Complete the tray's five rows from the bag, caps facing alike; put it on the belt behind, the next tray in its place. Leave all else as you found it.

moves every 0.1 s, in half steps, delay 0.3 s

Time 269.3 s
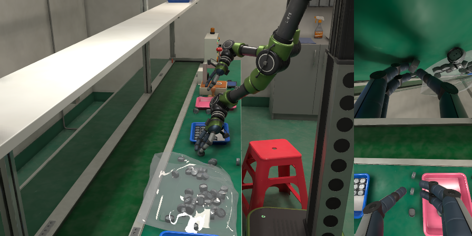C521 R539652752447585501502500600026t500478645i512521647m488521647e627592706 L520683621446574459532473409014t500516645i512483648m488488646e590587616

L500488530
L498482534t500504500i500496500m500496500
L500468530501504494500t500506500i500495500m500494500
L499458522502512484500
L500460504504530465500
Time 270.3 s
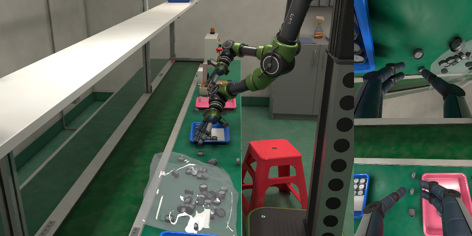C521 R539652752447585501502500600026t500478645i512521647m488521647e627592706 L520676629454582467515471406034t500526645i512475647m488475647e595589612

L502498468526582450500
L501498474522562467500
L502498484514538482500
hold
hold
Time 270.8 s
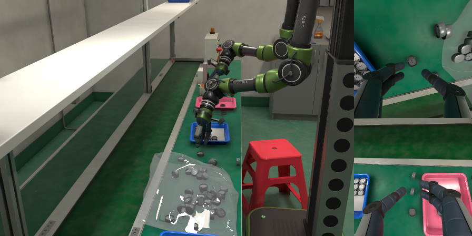C521 R539652752447585501502500600026t500478645i512521647m488521647e627592706 L521675623489599499449494414034t500526645i512475647m488475647e606592598

hold
hold
hold
hold
hold
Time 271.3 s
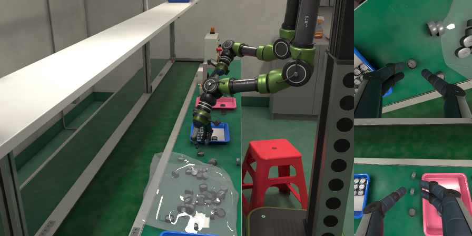C521 R539652752447585501502500600026t500478645i512521647m488521647e627592706 L521675621497600506435503424034t500526645i512475647m488475647e608592596

L502500498
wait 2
L502516500500488500500
L502534502498476498500
L502548504498470498500
L500552504498472498500
L500542504
L500530502500490498500
L502516500
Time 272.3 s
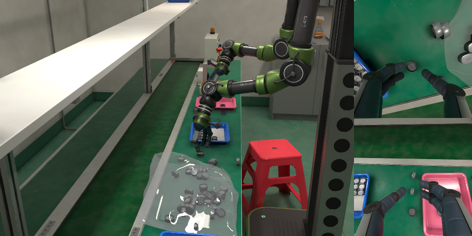C521 R539652752447585501502500600026t500478645i512521647m488521647e627592706 L521679621498600505443503418034t500526645i512475647m488475647e605592598

hold
hold
Lt500496500i500505500m500505500
Lt500495500i500506500
Lt500495500m500505500
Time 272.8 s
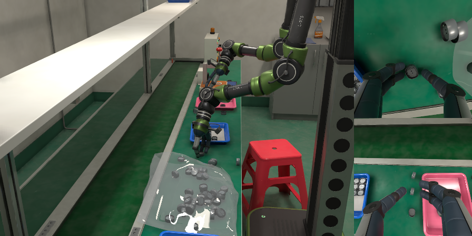C521 R539652752448585501502500600026t500478645i512521647m488521647e627592706 L521685622498600505450503414034t500526645i512475647m488475647e601592600

Lt500495500i500505500m500505500
Lt500499499i500502499m500502499
Lt500495499i500504499m500504499
Lt500493497i500506498m500506498
Lt500491497i500506498m500506498
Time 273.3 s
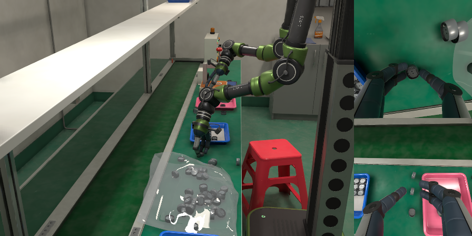C521 R539652752448585501502500600026t500478645i512521647m488521647e627592706 L521685621498600505450503414023t500521646i512481647m488480647e601592600

Li500506498m500507498
Lt500493498i500506498
hold
hold
L502486500500500502500
L504474503500496504500
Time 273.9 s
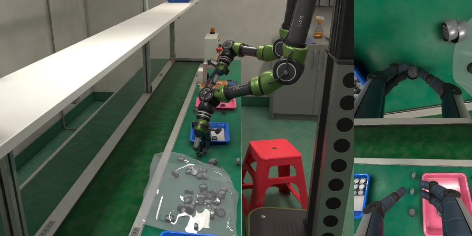C521 R539652752448585501502500600026t500478645i512521647m488521647e627592706 L521685621498600505450503414020t500519644i512483646m488481646e601592600

L510458515505486511500
L518450530513472521500
L531446555524450529500
L542446578533428536500
L551454601540412533500
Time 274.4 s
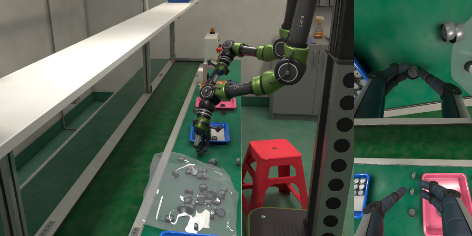C521 R539652752448585501502500600026t500478645i512521647m488521647e627592706 L521682622496600505451503413020t500519645i512483646m488482646e603592599

L556466616542402527500
L560484628542396513500
L561500634538394499500
L558518630530396484500
L553528622521402475500
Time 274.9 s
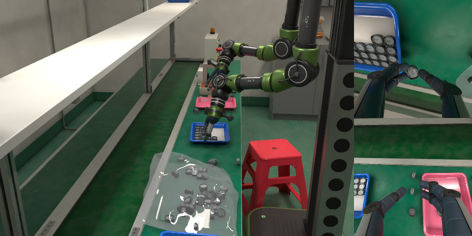C521 R540652752447585501502500600026t500478645i512521647m488521647e627592706 L528672638469594517495516402020t500519645i512483646m488482646e611592595

L542528600513420472500
L531522573507440473500
L519512542504464481500
L511506521
hold
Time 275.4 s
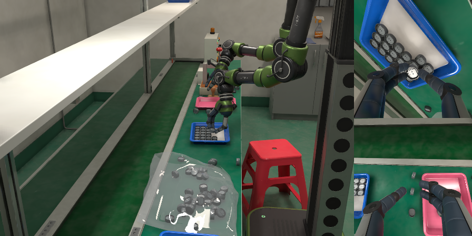C521 R539652752448585501502500600026t500478645i512521647m488521647e627592706 L539675663464593511559531426020t500519645i512483646m488482646e601591607

hold
hold
hold
hold
L500510500500498496500
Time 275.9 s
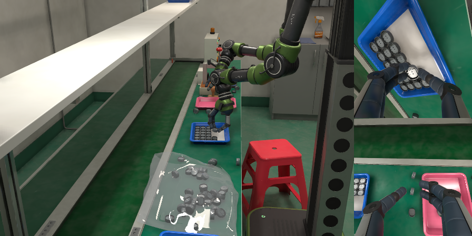C521 R539652752447585501502500600026t500478645i512521647m488521647e627592706 L542677668470595507572527436020t500519645i512483646m488482646e597589613

L500520502499494494500
L500528504499492492500
L502530504499492494500
L502524502
L502518500t500495499i500504499m500505499
Lt500498500i500501500m500502500
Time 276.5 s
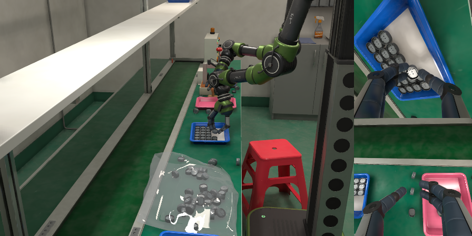C521 R539652752447585501502500600026t500478645i512521647m488521647e627592706 L541680669472596506574525438020t500519645i512483646m488482646e595589615

L502504498t500501500i500499500m500499500
Lt500502500i500498500m500498500
hold
hold
hold
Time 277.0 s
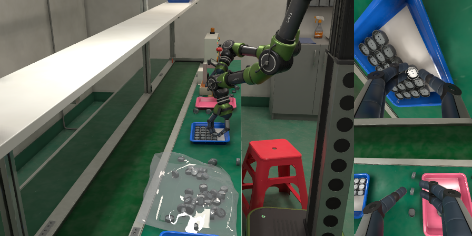C521 R539652752447585501502500600026t500478645i512521647m488521647e627592706 L542683669474596505576524439021t500520645i512482647m488481647e593588618

Li500498500m500499500
Lt500501500
Li500498500
hold
hold
L502484496
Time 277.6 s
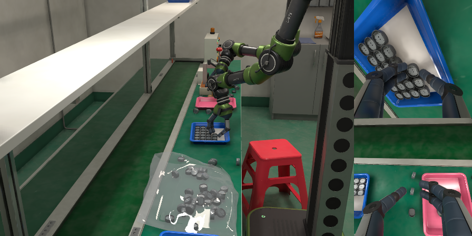C521 R539652752447585501502500600026t500478645i512521647m488521647e627592706 L542684669474596505576524439026t500522645i512479646m488479647e593588618

L499470492500500502500t500504500i500496500m500496500
L493454475499500506500
L484446450495500511500
L471446413492500517500
L459452382491500523500
L451466361487500526500
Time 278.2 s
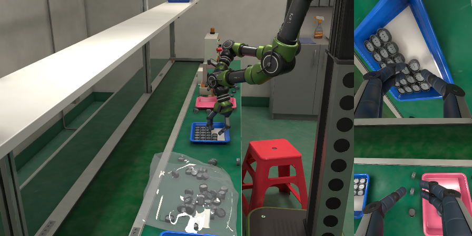C521 R539652752447585501502500600026t500478645i512521647m488521647e627592706 L541679667472596505576525439033t500525645i512476647m488476647e594588615

L447478347485498526500
L445488344483498522500
L444496340480498521500
L442498340480498517500
L442502340478498515500
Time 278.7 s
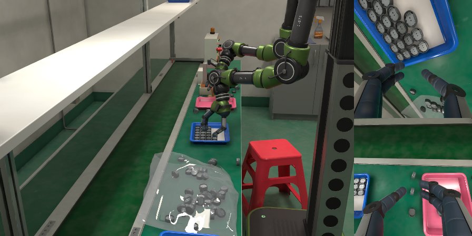C521 R539652752447585501502500600026t500478645i512521647m488521647e627592706 L531671643459591498572531437034t500526645i512475647m488475647e604592602

L442502340477498511500
L444506340475496507500
L445512346474496503500
L446518353476496501500
L455520379480496498500
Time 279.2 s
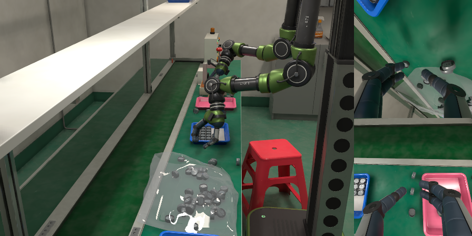C521 R539652752447585501502500600026t500478645i512521647m488521647e627592706 L519671612450586486569529434035t500526645i512475647m488475647e609592596

L467518407484496498500
L481512444
hold
hold
hold
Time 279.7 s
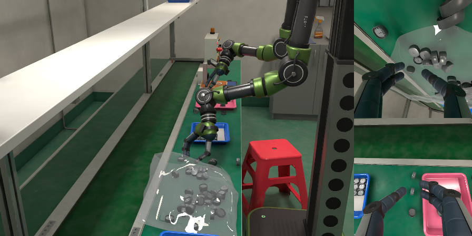C521 R539652752448585501502500600026t500478645i512521647m488521647e627592706 L510674587451583473571520432035t500526645i512475647m488475647e603592597

hold
L491498495490524487500t500497500i500504500m500505500
L483496490480548472500t500496500i500505500
L472494483473578457500m500505500
L467492480468596450500t500496501i500504500m500504500
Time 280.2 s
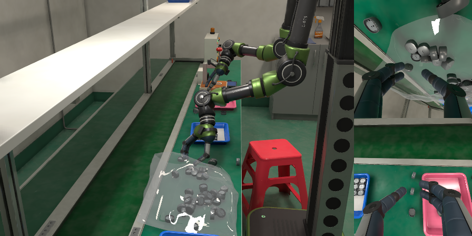C521 R539652752447585501502500600026t500478645i512521647m488521647e627592706 L509675584451583472571519432034t500526645i512475647m488475647e602592597

L465492478467610446500t500499500i500501500
L465490476469616447500t500495499i500504499m500505499
L463490476474620449500t500498500i500501500m500501500
L465490476478622452500t500496499i500503499m500503499
L465490476483620458500t500501500i500500501m500499500
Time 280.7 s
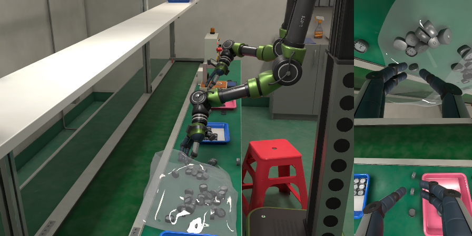C521 R539652752448585501502500600026t500478645i512521647m488521647e627592706 L503674582464591480523488403024t500521645i512480647m488481647e598591597

L467492478487614463500t500501500
L474492481493592473500t500502501
L480494484496568482500
L489494489499540490500t500501501m500499500
L495498495500520496500t500501501
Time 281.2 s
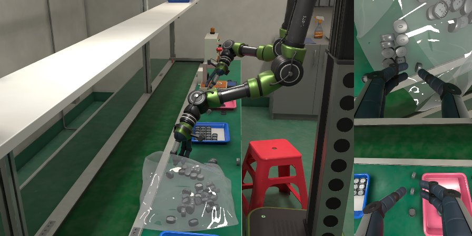C521 R539652752447585501502500600026t500478645i512521647m488521647e627592706 L496673578483598491441482421020t500519645i512482647m488482646e597591595

hold
hold
hold
hold
hold
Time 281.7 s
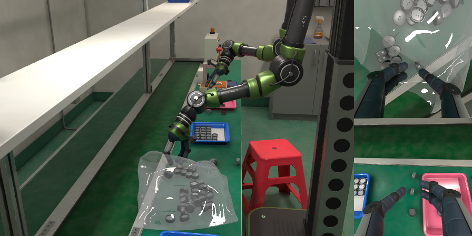C521 R539652752447585501502500600026t500478645i512521647m488521647e627592706 L494672576487599494423485437022t500520646i512481647m488482646e596591594

Lt500500499
hold
hold
hold
hold
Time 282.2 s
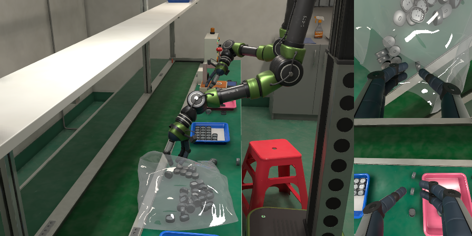C521 R539652752448585501502500600026t500478645i512521647m488521647e627592706 L494673576486599494423485437022t500520646i512481647m488481646e597591594

hold
L514496514
L526496531
L541494551
L546494563
L553494570
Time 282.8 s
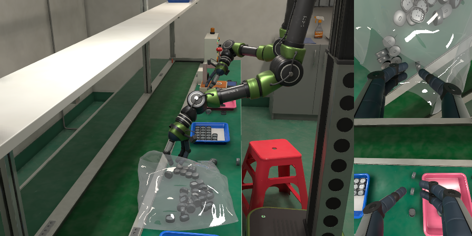C521 R539652752448585501502500600026t500478645i512521647m488521647e627592706 L494673577486599494423485437021t500520645i512481647m488481646e597591594

L555494572
L555494572
L553494568
L543494557
L531494543
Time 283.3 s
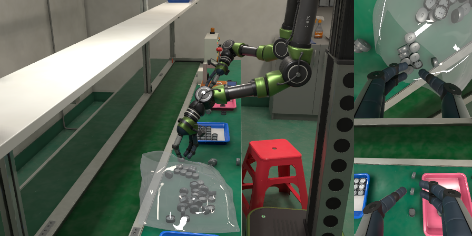C521 R539652752448585501502500600026t500478645i512521647m488521647e627592706 L503671589486599493423485437022t500520645i512481647m488481646e606592595

L519498526
L509498511
hold
hold
hold
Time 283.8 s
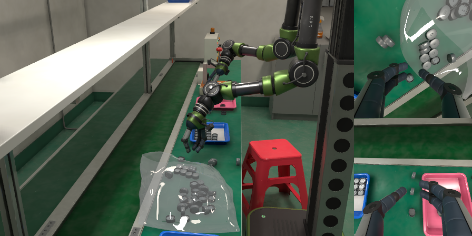C521 R539652752447585501502500600026t500478645i512521647m488521647e627592706 L511671599486599493423485437022t500520645i512481647m488481646e612592595

hold
hold
hold
hold
hold
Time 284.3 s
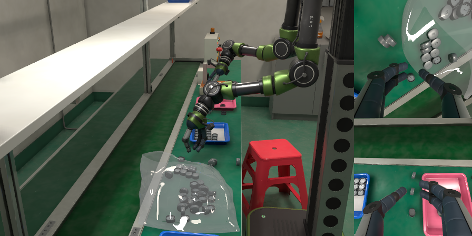C521 R539652752448585501502500600026t500478645i512521647m488521647e627592706 L511671600487599494423486437022t500520645i512481647m488481646e613592594

L500504486482524488500t500508500i500491499m500491500
L498508468467548476500t500517500i500483499m500483500
L494514450451574460500t500517500i500483499m500483500
L492518436445584448500i500488500
L489524423451578447500
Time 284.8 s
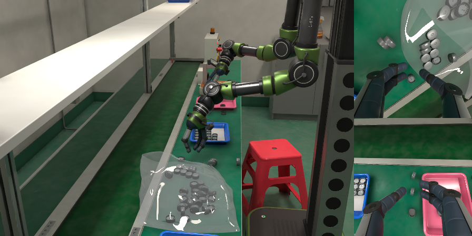C521 R539652752447585501502500600026t500478645i512521647m488521647e627592706 L512671599489599490420485442028t500524645i512478647m488478646e612592595

L487526413460564454500
L488526417476542469500
L491522429
L496512454
L499506476
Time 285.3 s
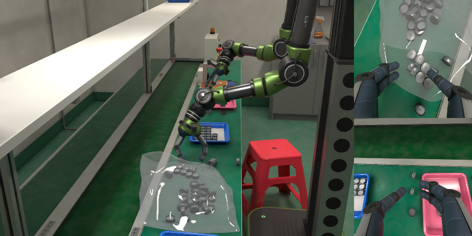C521 R539652752448585501502500600026t500478645i512521647m488521647e627592706 L510675585507591460400504491057t500538645i512464646m488464646e604592596

L501500492498502500500
Li500499500
hold
hold
L504512498
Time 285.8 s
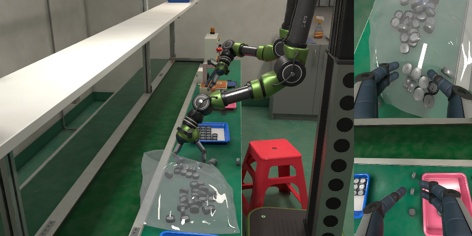C521 R539652752447585501502500600026t500478645i512521647m488521647e627592706 L509678577509589456400509498058t500538645i512464646m488464646e600592596

L504524498
L506534497
L504536502
L507532507i500499500
L508522515
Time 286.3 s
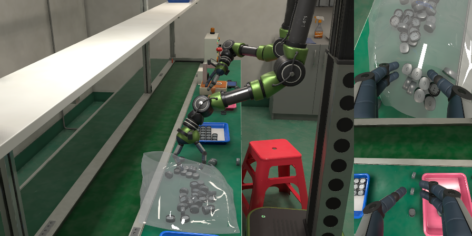C521 R539652752447585501502500600026t500478645i512521647m488521647e627592706 L509680577509589455400509498058t500538645i512463646m488464646e600592596

L509512523
L512504531
L515502537
L515500538
L513498537
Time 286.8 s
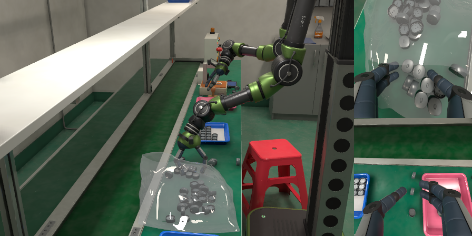C521 R539652752448585501502500600026t500478645i512521647m488521647e627592706 L510685580509589455400509498058t500538645i512463646m488464646e597591596

L512494533
L509484525
L508472517
L505454509
L505442505m500499500
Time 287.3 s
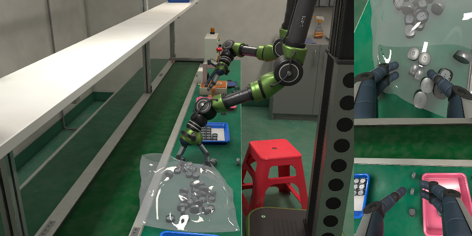C521 R539652752448585501502500600026t500478645i512521647m488521647e627592706 L512685587509589455400509498058t500538645i512463646m488464646e599591597

L502440504
L504450502
L502468502
hold
hold
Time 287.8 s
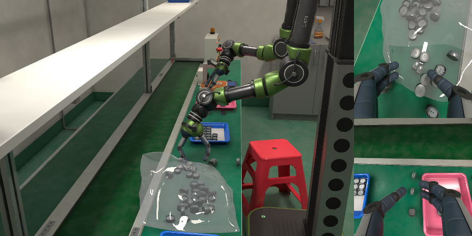C521 R539652752447585501502500600026t500478645i512521647m488521647e627592706 L513676589509589456400509498058t500538645i512463646m488463646e604592596

hold
hold
hold
hold
hold
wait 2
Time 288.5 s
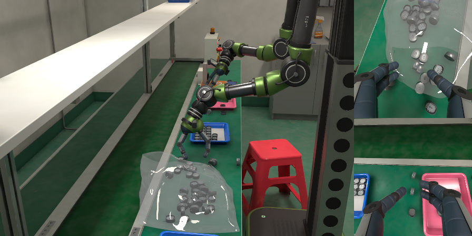C521 R539652752447585501502500600026t500478645i512521647m488521647e627592706 L513673589509589455400509498058t500538645i512463646m488463646e605592596

hold
L496498497502482516500t500492500i500508500m500508500
L489500495502460534500t500498500i500501500m500501500
L483500494502436552500t500495500i500504500m500504500
L479500492506418564500t500495500i500505500m500505500
L475500491511408573500t500495500i500505500m500505500
L471500491516400579500t500495500i500505500m500505500
L469500492520396580500t500496500i500505500m500505500
